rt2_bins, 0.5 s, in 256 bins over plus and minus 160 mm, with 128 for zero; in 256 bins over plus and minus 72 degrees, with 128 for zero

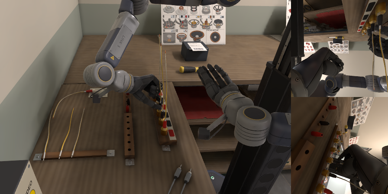R 318 -39 67, -72 32 -62, -41 -91 0, 8, tips 15 30 124, 15 64 125, 6 44 74, -10 41 66, -22 39 59. L 201 -11 196, 34 -82 46, 48 57 66, 0, tips 15 -41 123, 22 -51 126, 4 -50 125, -12 -51 122, -27 -53 109. Base. Camera 466 542 493, -14 -82 -56, -99 15 3

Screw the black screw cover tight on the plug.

0 128 128 128 128 128 128 244 128 131 128 128 125 128 128 128 128 128 128 128 128 128 128 128 127 128 128 128 128 255 128 128 128 128 128 128 128 128 128 128 128 128 128 128 128 128 128 128
